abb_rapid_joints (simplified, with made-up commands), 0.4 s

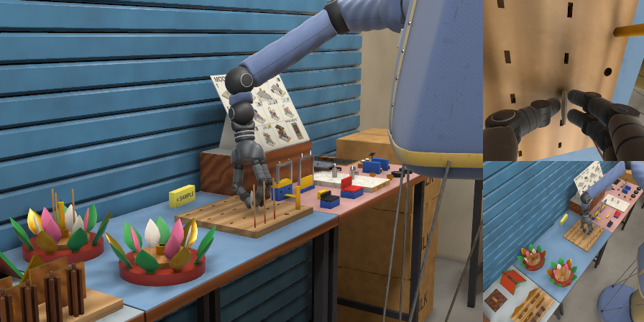R joints 96 71 -124 113 -61 9 -23, 534 -438 38, -17 26 -95, -87 42 27, 9, tips 0 -15 176, 15 15 178, -15 16 178. Torso joints 817. Base. Camera 274 1370 503, 16 -97 -19, -99 -16 -1
MoveAbsJ [95.7,70.5,-123.9,113.3,-60.5,8.7,-22.9], v10, fine, tool0;
g_MoveTo 8.8;
Set_thumb [0.0,-15.5,176.0];
Set_index [15.2,15.1,177.8];
Set_middle [-15.2,16.5,177.6];
Set_torso [817.0];
Set_base [0.0,0.0,0.0];

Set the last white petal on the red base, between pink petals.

MoveAbsJ [94.6,70.8,-122.4,113.3,-61.0,8.5,-23.0], v20, fine, tool0;
g_MoveTo 0.0;
Set_thumb [0.0,-10.4,176.4];
Set_index [15.2,9.8,178.0];
Set_middle [-15.2,9.9,178.1];
